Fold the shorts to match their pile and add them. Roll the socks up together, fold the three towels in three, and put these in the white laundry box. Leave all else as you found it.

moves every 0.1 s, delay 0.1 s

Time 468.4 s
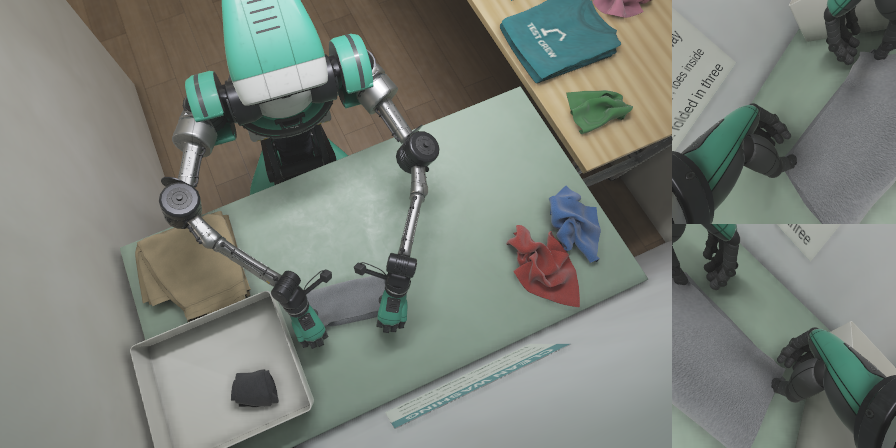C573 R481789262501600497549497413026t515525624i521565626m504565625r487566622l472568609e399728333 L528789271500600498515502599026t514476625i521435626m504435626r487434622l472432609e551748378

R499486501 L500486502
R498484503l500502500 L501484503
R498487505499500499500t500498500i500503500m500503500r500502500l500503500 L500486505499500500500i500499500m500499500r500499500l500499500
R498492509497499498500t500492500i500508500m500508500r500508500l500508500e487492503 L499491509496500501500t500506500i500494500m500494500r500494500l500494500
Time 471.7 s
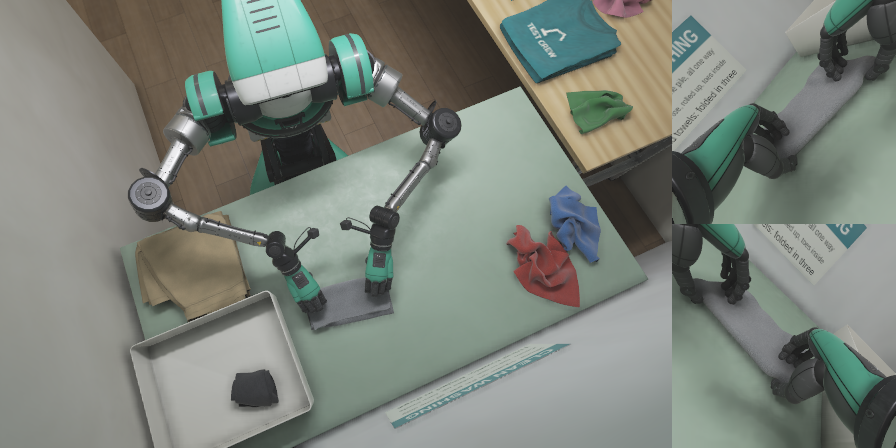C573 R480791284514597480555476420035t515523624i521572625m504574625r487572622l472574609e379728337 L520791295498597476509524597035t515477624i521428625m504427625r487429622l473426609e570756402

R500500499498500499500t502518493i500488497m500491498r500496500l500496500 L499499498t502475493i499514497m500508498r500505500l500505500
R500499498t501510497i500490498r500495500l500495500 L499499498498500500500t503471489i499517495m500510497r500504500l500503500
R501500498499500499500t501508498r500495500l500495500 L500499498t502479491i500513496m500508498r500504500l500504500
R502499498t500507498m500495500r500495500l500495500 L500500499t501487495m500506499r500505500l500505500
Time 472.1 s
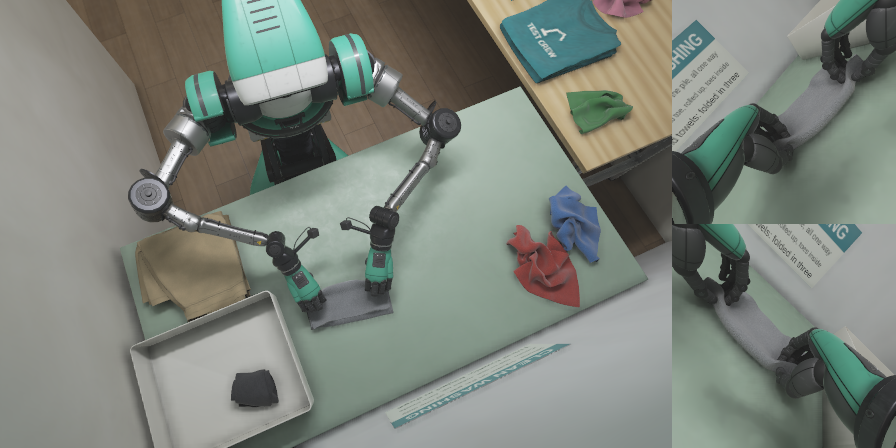C573 R480791284516596477554472421007t517542619i521562624m504564623r487565622l472567609e379729337 L520791294497596473509528596007t517458620i520438624m504434624r487434622l472432609e570757402

R501500498t500505499i500492498m500496500r500496500 L500500498t500489495i500510497
R501499498499500500500t500507498i500491498 L500499498t500486495i499512497m500506499r500503500l500503500
R501500498t500510497i500489497m501495499r500498500l501498500 L500499498499500500500m500506499r500503500l500503500
R502500499t500514495i499487496m501494498r500498500 L499499498t501483492i499514495m500507498
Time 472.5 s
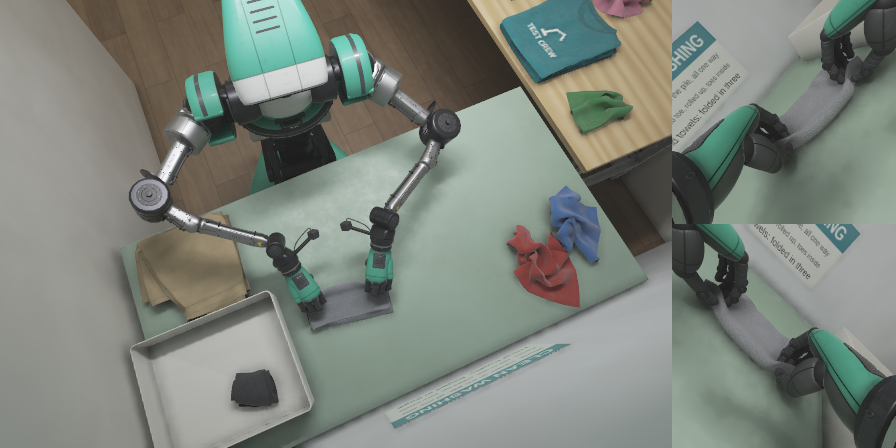C573 R481791283516596476554471421007t517541621i521562625m504563624r487560622l472562609e379729337 L520791293497596472509528596005t518458620i521438624m504436624r487438622l472437609e570757402

R502499499499500499500t501518492i499485494m501492497r500497500l500498500 L499500498499500501500t501481492i499516495m501508498r500504499l500503500
R501499499t501520491i499483494m500492497l500498500 L500499497t501480490i500517494
R501499498501500500500t502522489i499482493m500491496 L500499498501500500500t502478489m501508497
R501499498502500502500r500498499 L500499499502500499500t502477489i500519493m500509497r500503500l500502500
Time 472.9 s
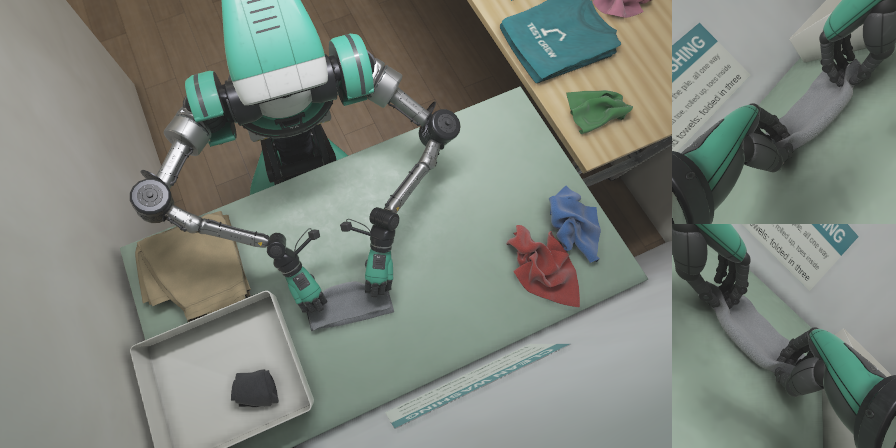C573 R481790282517595475554470421005t517541621i521562625m504562625r487558622l472560609e379730336 L520790292497596471509529595004t517458621i520438625m504439624r487441622l472440610e570757401

R501499498503500502500t502523489i499481493m500490497r500498499l500499500 L500499499504500499500
R501499499504500502500 L500499499504500500500t501477488i498519493
R500498499504500503500i499480492r500498500l500498500 L499498498505500500500t501476487i497520492m500510496r500503499l500501500
R500498499504500503500t502525488i499479492m501490496r500497500l500498500 L500499498505500499500l500501500
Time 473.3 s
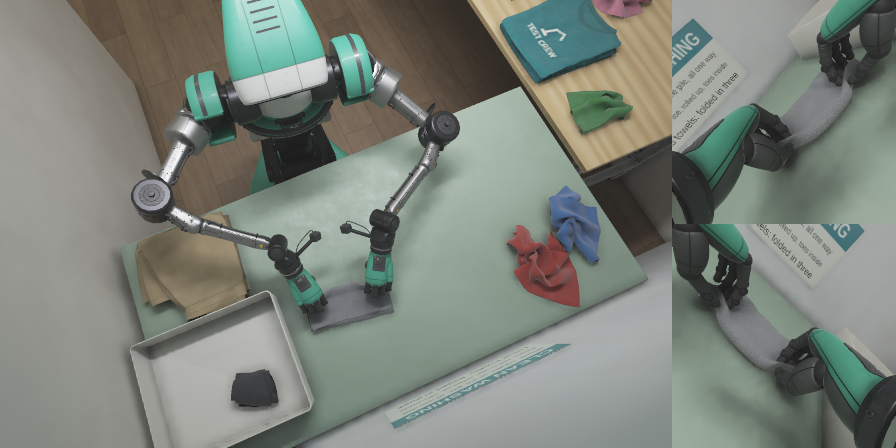C573 R482790282515596478555473421004t517542621i521561625m503561625r487557622l473558609e381728336 L520790292497597475509525596003t518458621i522439625m504439625r487443622l472442610e569756399

R501499499504500503500m501489496 L500498499505500499500
R501500499504500503500l500499500 L500499499504500499500t502475487l500501500
R500499499t501526487i497479492r501497499l500498500 L500499499503500500500
Rm501489495
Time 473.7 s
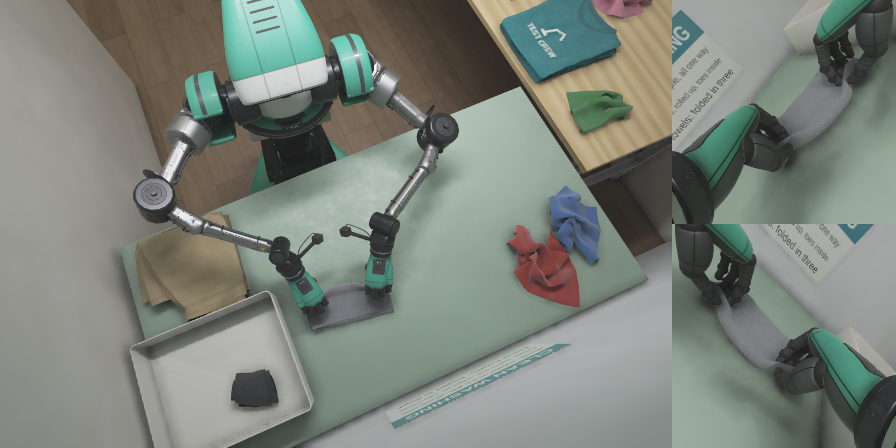C573 R482790281510598485556481419004t518541622i523561626m504560626r487555622l472556609e384726335 L520790291498598482510518598003t517458621i518439625m503441625r487444622l472443609e567755397

Rt502527486i498478491m501489495 L500499500
hold
Rm501489495r500498500
hold
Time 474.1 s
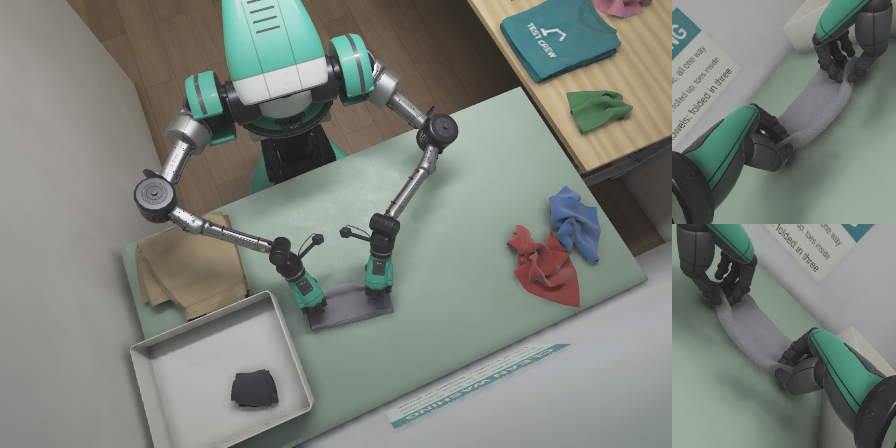C573 R482789281510598485556482419004t516541622i517560626m504559625r488554622l472555609e384726335 L519790291498599483510517598003t517458621i518439625m503441625r487444622l472444609e567755396

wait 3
R500501499 L500501500
Re501497500
Le501497499
hold
hold
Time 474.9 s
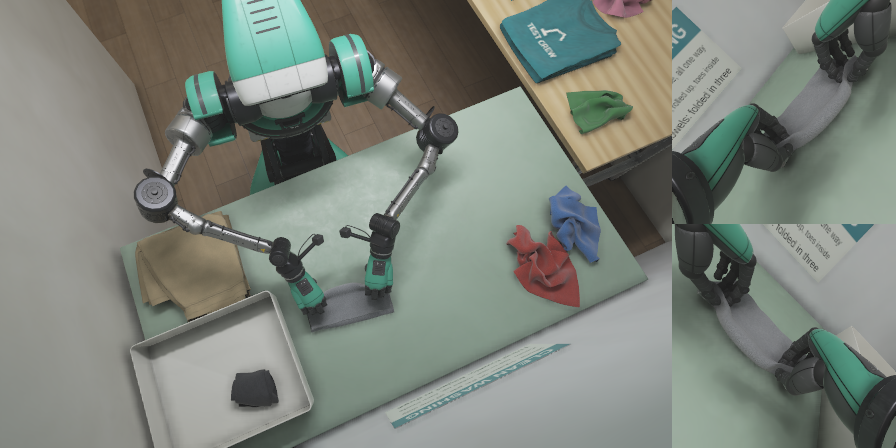C573 R482790281510598485556482419004t516541622i517560626m504559625r488553622l472555609e384725335 L519790291498599483510517598003t517458621i518439625m503441625r487444622l472444609e567754396

R499494498502500501500 L502494498502500499500
R498488495504499502500 L504487497504500499500
R498483493504499503500 L505482496505500500500
R499482493504499503500l500499500 L504483495505500500500
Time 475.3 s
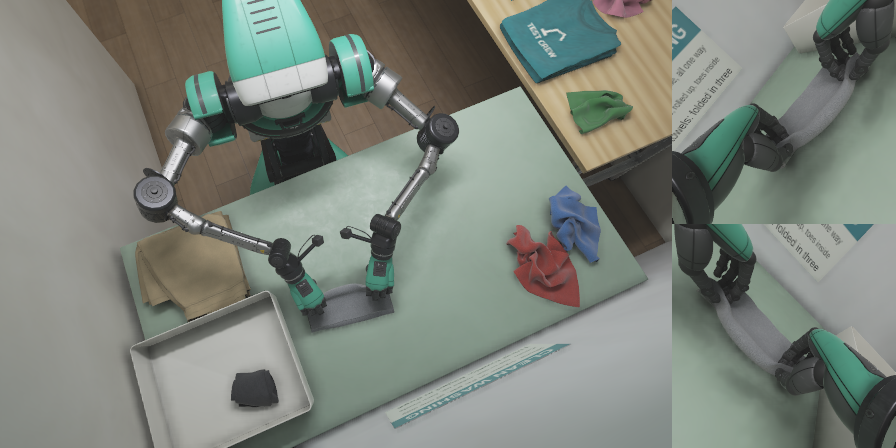C573 R482788280509599488556485419004t516541622i516560626m504559625r488553622l472555609e385724336 L520787291499599486510514598003t517458622i518439625m503441625r487444622l472444609e567752395

R499482493 L504483495
R499483493 L504483494
R500483493 L504483494
R500483492500499500500 L504482493
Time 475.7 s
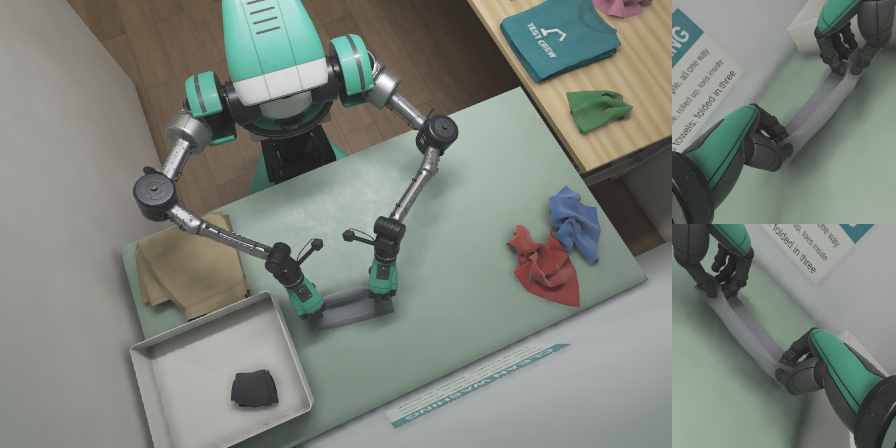C573 R481782278506599492558490419004t516541622i516560626m504559625r488553622l472554609e386721336 L521782289498599490510510599003t517458622i518439625m503441624r487444622l472444609e565749392

R500483492e503493501 L504483493
R500483492t503528486e504492501 L504483494
R500482493 L504483495
R499483494499500500500m501489495 L504483495
